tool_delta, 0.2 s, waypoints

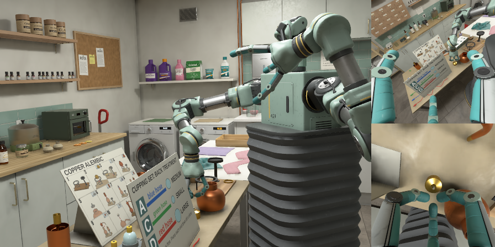R 11 482 1433, 0 100 0, 50 0 86, 16, tips 0 -16 133, 14 8 133, -14 8 133. L 191 0 1045, -66 40 63, 64 -14 75, 142, tips 0 82 147, 71 -41 147, -71 -41 147. Base. Camera 569, -1 13 99, 100 4 0

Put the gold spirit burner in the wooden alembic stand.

R500500513500500500501t500500500i501500500m499500500 L500500501500500500500 B500500501
